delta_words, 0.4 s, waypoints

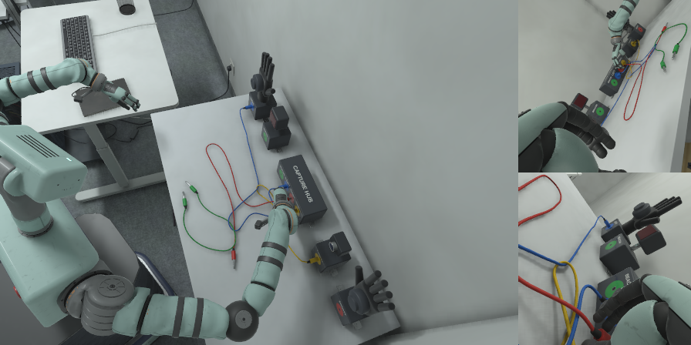R 155 1028 481, 18 96 23, -4 -22 97, 19, tips 13 23 104, 18 56 105, 3 55 105. L -385 944 792, 38 93 3, -89 35 30, 24, tips 13 -21 104, 18 -57 105, 3 -58 106. Base. Camera 1872, 7 86 50, 100 -8 0

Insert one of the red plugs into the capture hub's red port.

R right 0 close 9t499505501i500492500m500500500 L right 0 open 1t500500500i500500500m500500500 B500500500
